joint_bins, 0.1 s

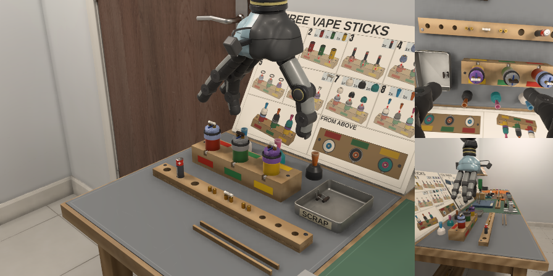R joints 13 36 35 107 -28 46 -61, 678 148 147, 0 0 -100, -13 99 0, 126, tips 0 -77 176, 30 125 157, 0 72 178, -30 124 157. Torso joints 499. Camera 145 -393 448, 54 73 -42, 79 -61 -3

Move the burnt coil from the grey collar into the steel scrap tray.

125 129 127 128 128 128 131 188 128 130 128 128 128 128 128 125 128 128 128 128 128
